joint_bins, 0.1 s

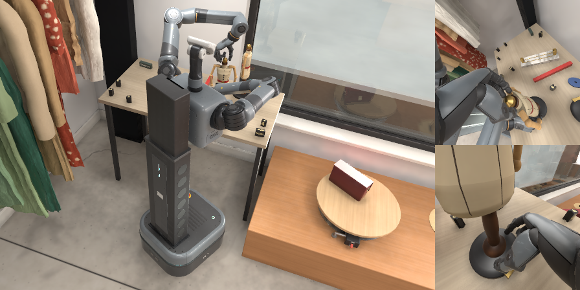R joints 95 17 -101 100 -140 69 -20, 453 156 30, 18 52 -83, 91 -42 -6, 42, tips 19 6 124, 27 84 125, 6 44 74, -13 41 66. L joints 129 68 -112 93 -58 112 -13, 462 186 352, 13 -16 -98, 60 -77 20, 34, tips 17 -21 124, 26 -72 125, 6 -72 125, -13 -40 66. Torso joints 579. Base. Camera -967 -1007 1428, 57 47 -68, 69 -72 8

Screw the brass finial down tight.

128 128 128 128 128 128 128 110 128 128 128 128 128 128 128 128 128 128 128 128 125 128 125 123 143 125 165 91 128 128 128 128 128 128 128 128 128 128 128 128 128 128 128 128
